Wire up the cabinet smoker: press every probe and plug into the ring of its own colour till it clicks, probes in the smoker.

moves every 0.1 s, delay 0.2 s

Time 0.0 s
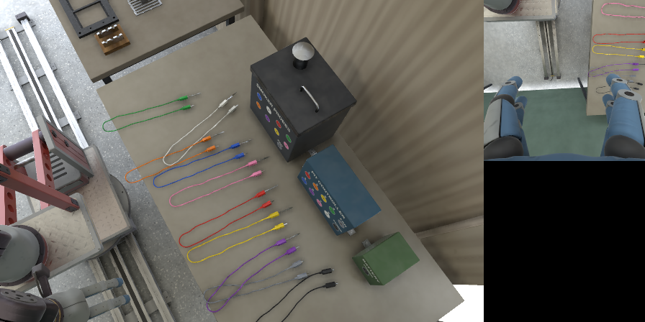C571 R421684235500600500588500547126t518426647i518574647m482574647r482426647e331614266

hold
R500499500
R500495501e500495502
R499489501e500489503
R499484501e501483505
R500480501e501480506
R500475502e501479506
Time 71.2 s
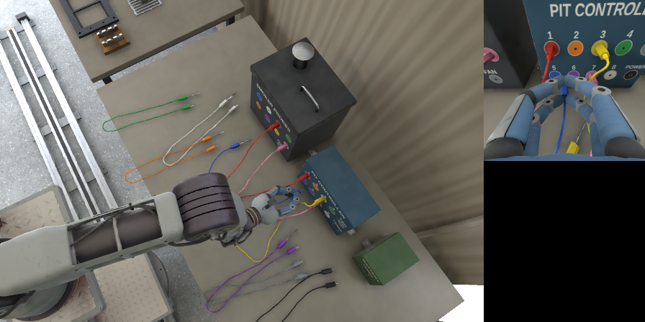C571 R537775314580534549552500415000t518495646i518506646m482509647r482491647e481658281

R496500508
R495500508
R495500507
hold
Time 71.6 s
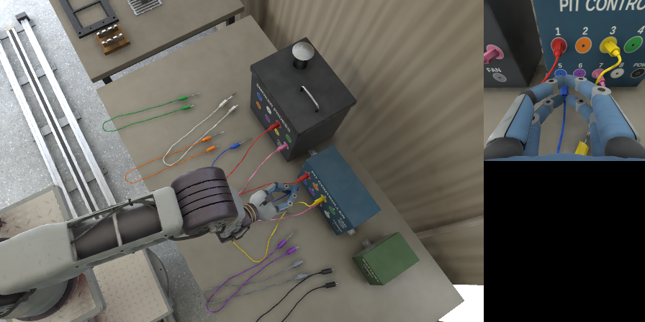C571 R536775317580534549552500414000t518495646i518506646m482509647r482491647e479658284

R499500501
hold
hold
hold
R504499502
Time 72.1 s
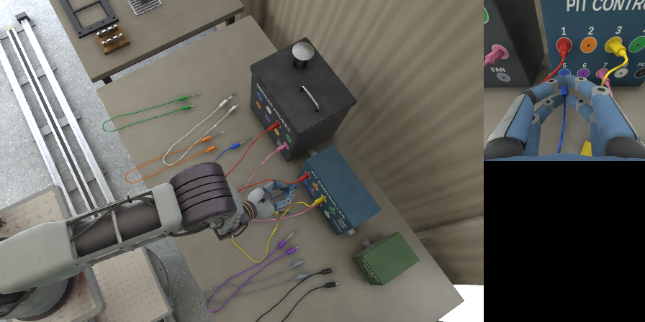C571 R535775318580534549552500414000t518495646i518506646m482509647r482491647e479658285

R507499504
R508499505500501500500
R507499504
R506499503
R504500503
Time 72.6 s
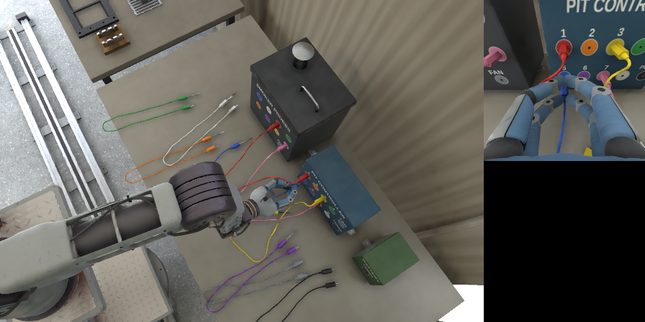C571 R537774320581534548551500414000t518495646i518506646m482509647r482491647e479658286

R503500503
R503500502
R504499502
R504500502
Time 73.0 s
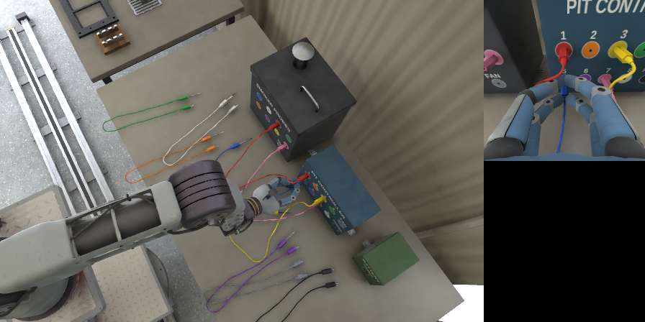C571 R539774321581534548551500414000t518495646i518506646m482509647r482491647e479658286

hold
hold
hold
R505499503500500500500
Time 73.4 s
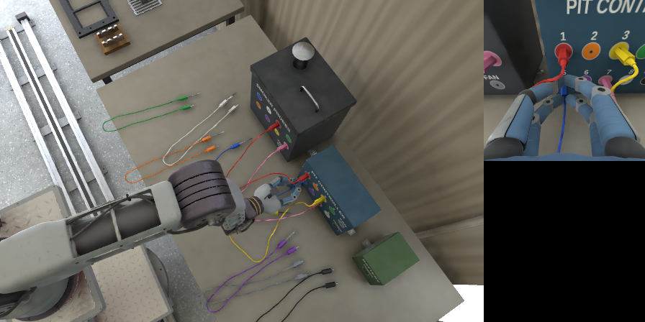C571 R540774321581535548551500414000t518495646i518506646m482509647r482491647e479658286

R508499505
R510498506
R510499506
R512498507
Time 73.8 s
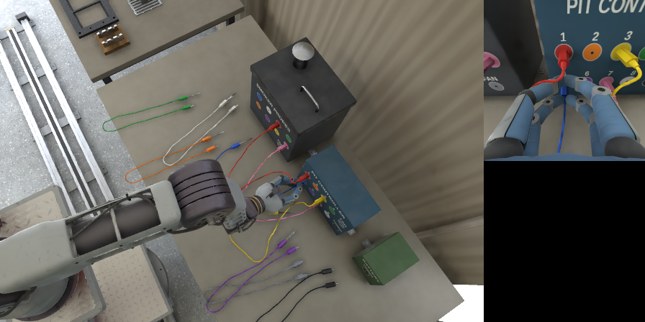C571 R541774322580536548551500414000t518495646i518506646m482509647r482491647e478658287

R513497507
hold
hold
hold
